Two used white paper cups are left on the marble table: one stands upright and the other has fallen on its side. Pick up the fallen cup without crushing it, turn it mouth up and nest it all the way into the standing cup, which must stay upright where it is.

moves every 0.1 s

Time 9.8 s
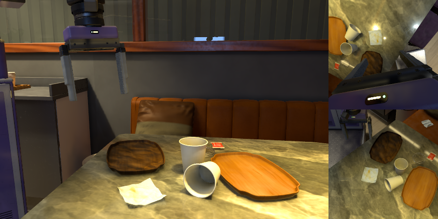C511 R462526403512599492416505445110e411469336

R499499500500500500478
R502500498502502499500
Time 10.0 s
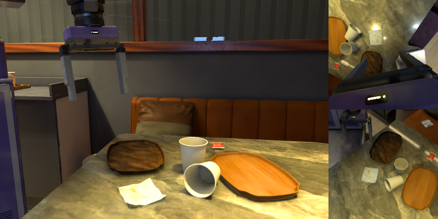C511 R462526402512599492416505446110e411469336

R508501494504504498500
R515503489507507498500
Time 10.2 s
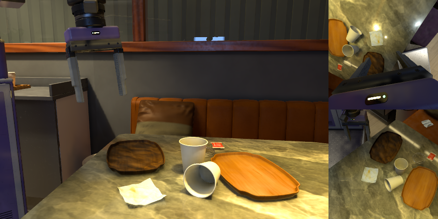C511 R465526401513599495414509449088e409471334

R521506485510510497500
R524507482512512496500
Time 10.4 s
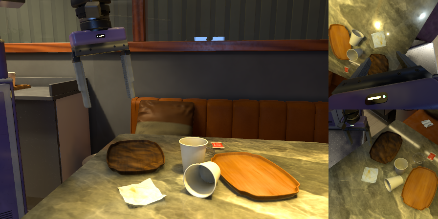C511 R470528397515599503410515458088e406475332

R525508483513513496500
R525510483513513497500e486523492
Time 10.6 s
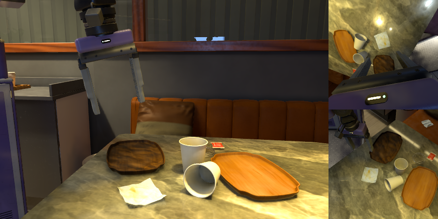C511 R476530393518598511407521469088e403481330

R525511483513513498500e488521494
R525511483514513498500
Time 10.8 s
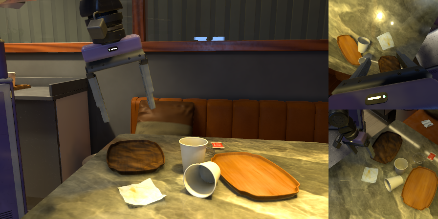C511 R482533389520596519405524481088e400486328

R525512484514512499500
R525513485514512499500
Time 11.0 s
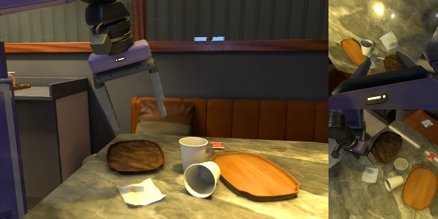C511 R487536386523593528404526493088e399492328

R525513486513512500500
R525514486514512501500
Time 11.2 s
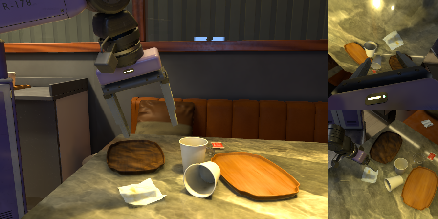C511 R493540382525590536403525505088e398497329

R525516488514512501500
R524518490514511501500
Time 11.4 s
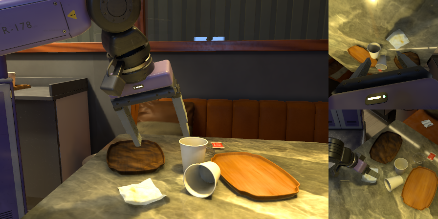C511 R499544380528586543404523516088e399503331

R524518492514511502500e506518510
R524520495515511503500e508517512
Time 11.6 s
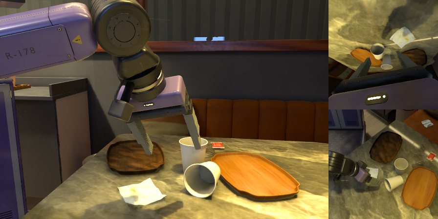C511 R504548378529581551405518527088e400507333

R522522499515510503500e509518513
R519522502514509503500
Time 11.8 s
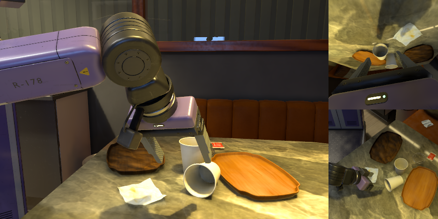C511 R509554378531576558407511535088e403511336

R516519505512508503500
R511517508510507503500
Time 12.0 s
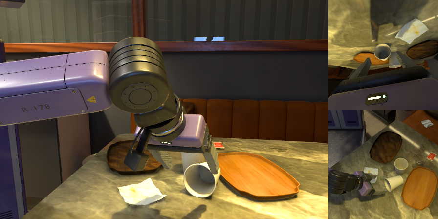C511 R513558379532571563409505541088e405515339

R508512508508505503500
R505507506505503502500
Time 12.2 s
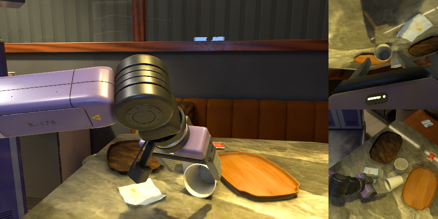C511 R514561381533568565410501544088e406517342

R501503504
R500500502501501500500
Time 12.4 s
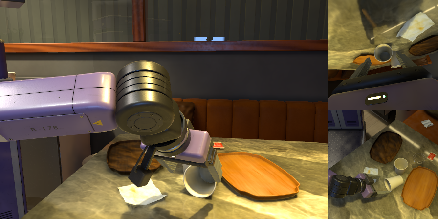C511 R515562381533567566411500545088e407518343

hold
hold
hold
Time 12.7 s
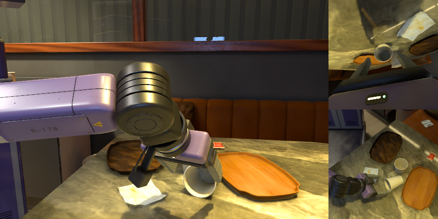C511 R515562382533567566411500545088e407518343

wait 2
R498496500
hold
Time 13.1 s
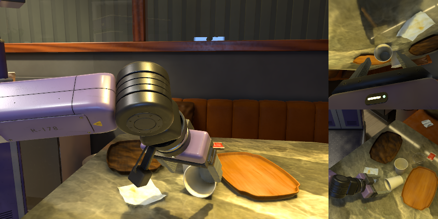C511 R514562382533567566411500545088e406518343

hold
R500500501500500500497
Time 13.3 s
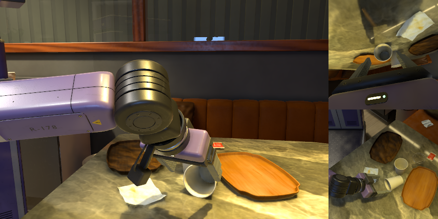C511 R514561382534567566411500545088e406518342

R502507507
R504515513
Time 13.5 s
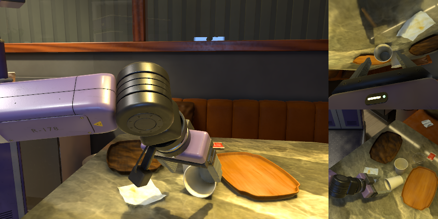C511 R515563383533567566411500545085e407519343

R506518515499500500497
R506517514
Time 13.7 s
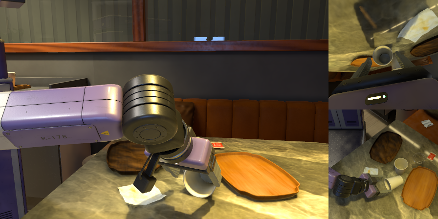C511 R516566385533567566411500545082e408521346

R504512509499500500497
R502506505
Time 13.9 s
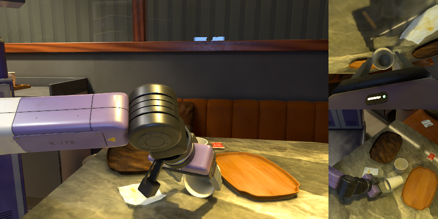C511 R517571388533568565411500545079e410522347

R500501502500500500497
hold
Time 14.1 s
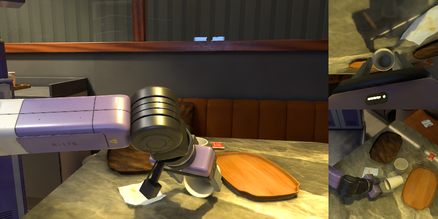C511 R518571389533568565411500545076e410522348

R500498500500500500497
hold
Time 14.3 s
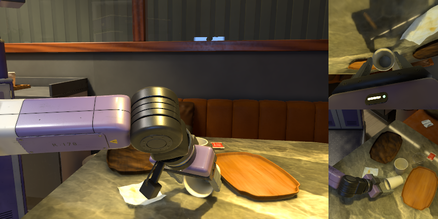C511 R518571389533568565411500545074e410522348

hold
R499499501500500500497
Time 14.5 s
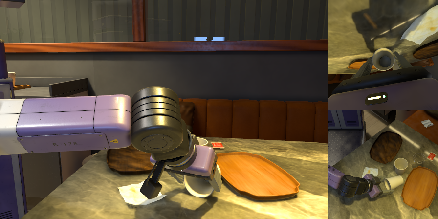C511 R518571389533568565411500545073e410522348

hold
hold
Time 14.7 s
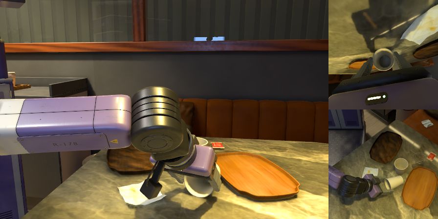C511 R518571389533568565411500545071e410522348

hold
hold
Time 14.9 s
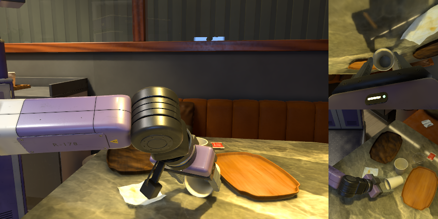C511 R518571389533568565411500545071e410522348

R499498500500500500497
R499498500500500500496
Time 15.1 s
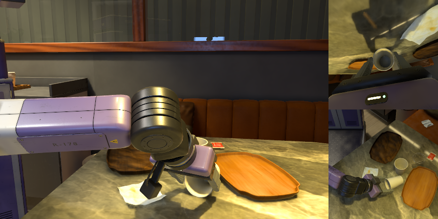C511 R518571389533568566411500545069e410522348

hold
hold
hold
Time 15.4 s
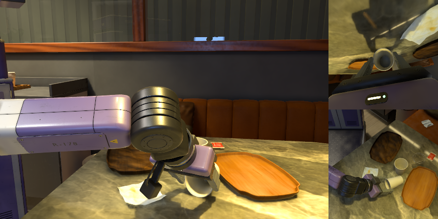C511 R518571389533568566411500545067e410522348

R500488499499499499500
R500476498497497498500e501486492
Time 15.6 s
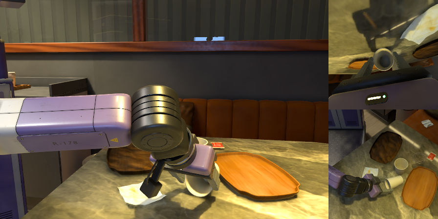C511 R518570389533568565410501544067e410521348

R500470496493494497500e505477491
R501468495490490496497
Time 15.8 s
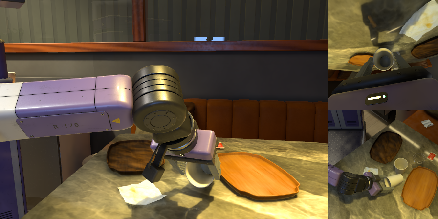C511 R518563388532571563409505540067e411517345

R502469495488488495496
R501473495487487494509
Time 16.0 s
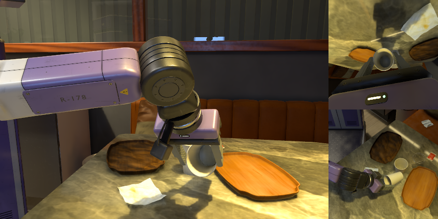C511 R519557387529575559406511531067e414511345

R500476496487487494500
R500477497487488495497
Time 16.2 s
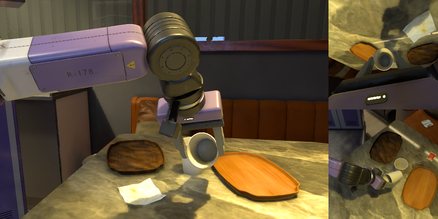C511 R519552386527580554404519520066e416506345

R500478499487488495500
R499480502487488494500e506478498
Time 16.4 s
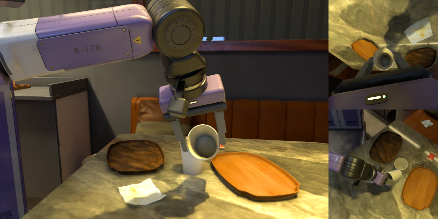C511 R519548385525583550403523512067e418501345

R498482505487488494509
R498483507487488495497
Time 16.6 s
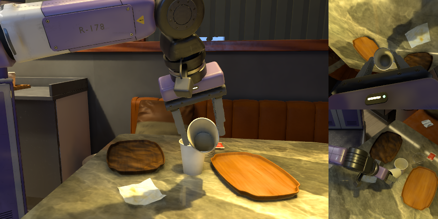C511 R519544386525587543404528500064e419496344

R499485510488487495500
R499487513488487495500
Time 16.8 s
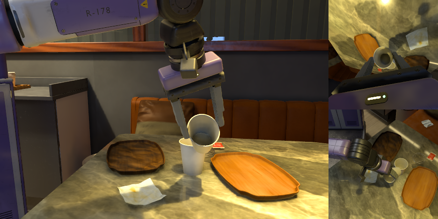C511 R519541388524590537406531488066e420493345

R499488515487488495500
R498488517487488494500
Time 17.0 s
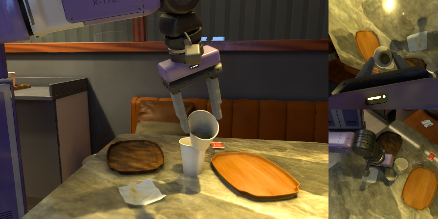C511 R519538392525593529410533472064e422489346

R498489518487488494500
R499491520487488495500e507485507
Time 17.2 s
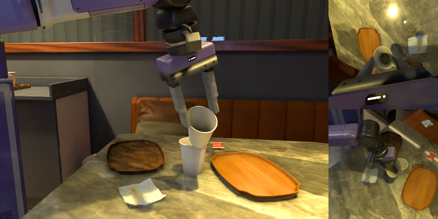C511 R518536396527594522414533461063e423487347

R499492521487487495500e509484509
R499493520488487495500e507486508
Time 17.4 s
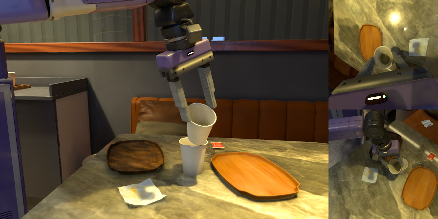C511 R518534400529595515420532449063e425483349

R499494521488488494500
R499494520487488494500
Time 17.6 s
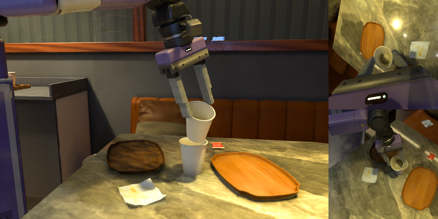C511 R519533405532594509427530439063e427480351

R499495519487487495500
R499496518487488495500
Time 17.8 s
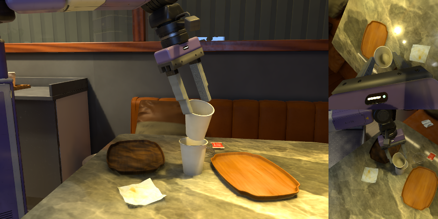C511 R518533408534594504433527431063e429478354

R499497517487488494500
R500497515488487494500
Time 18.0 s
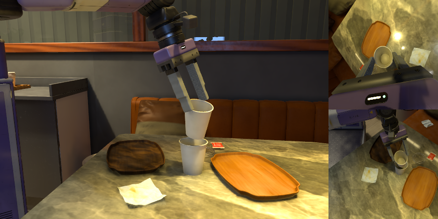C511 R519532413539592496443521421063e431476356

R500498513488488495500
R500499511487488495500
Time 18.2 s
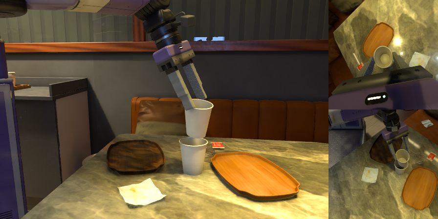C511 R519532416543590492452515414063e432474358

R500498508488488495500
R499498505490490495500e501491503
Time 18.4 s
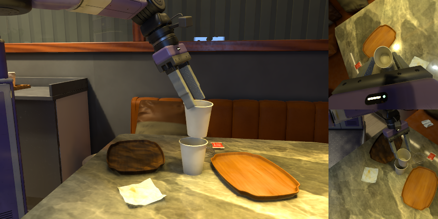C511 R519532418548587487461508408063e433473360

R499499503492492496500
R499499502494494497500
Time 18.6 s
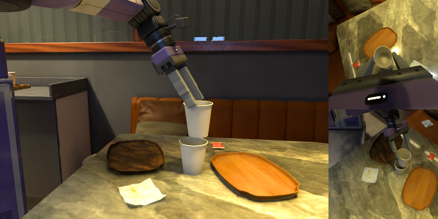C511 R519532419551584485467503406063e433471360

R499499501496496498500
R499499500498498499500
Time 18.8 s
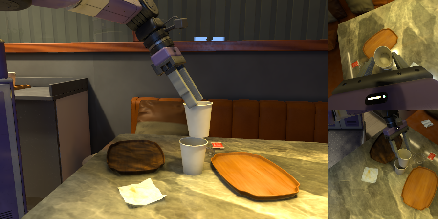C511 R519532419553583484470501405063e433470361

hold
hold
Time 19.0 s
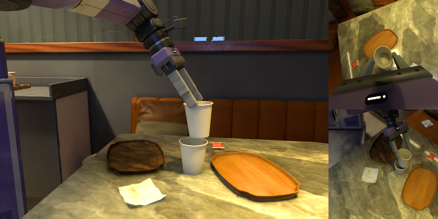C511 R519532419554583484471500404063e433470361

R494501501501500503500
R490507503501500505500
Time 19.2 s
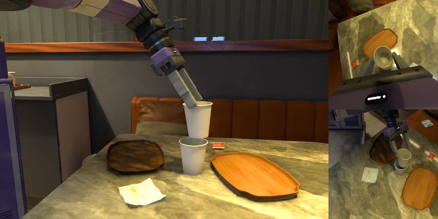C511 R518533419552584484471500404063e433471361

R493521502501500504500
R497535501
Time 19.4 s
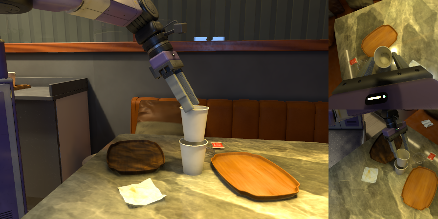C511 R517537420549586485471500404063e434473361

R499536500
R499530500e501515501
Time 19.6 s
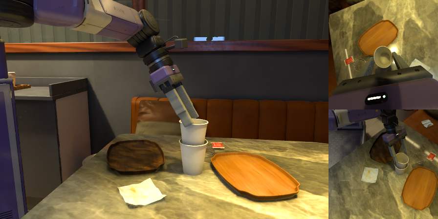C511 R517546420549586485471500404063e434478361

R498522500
R499514500
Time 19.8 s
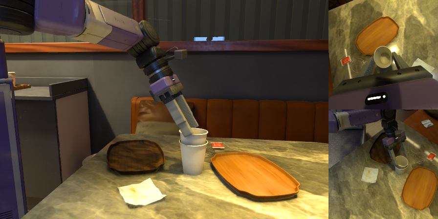C511 R516552420549586485471500404063e434481361

R499508500
R499504500
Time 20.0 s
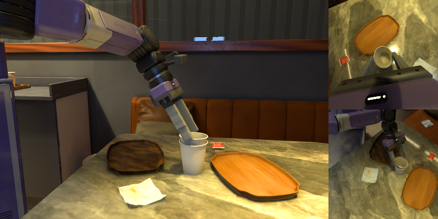C511 R517554420549586485471500404063e434482361

R499501500
hold
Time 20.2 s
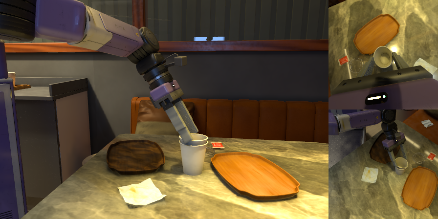C511 R517555420549586485471500404063e434483362

hold
hold
R499498500500500500529
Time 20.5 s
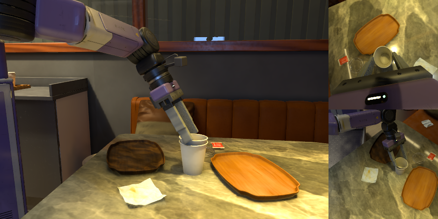C511 R517555420549586485471500404063e434483362

hold
hold
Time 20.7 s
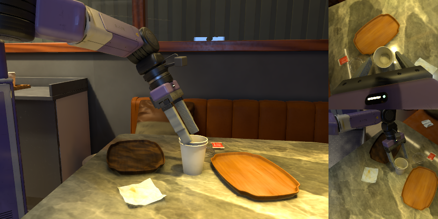C511 R517555420549586485471500404092e434483362

hold
R497493500
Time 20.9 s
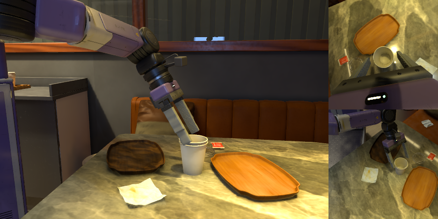C511 R517555420549586485471500404092e434483362

R494483501
R490471503
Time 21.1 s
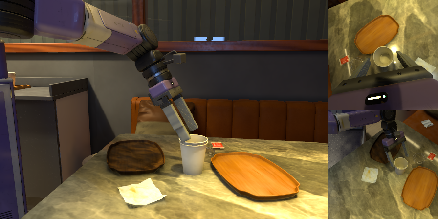C511 R516552420549586485471500404092e434481361

R487460504
R485455504
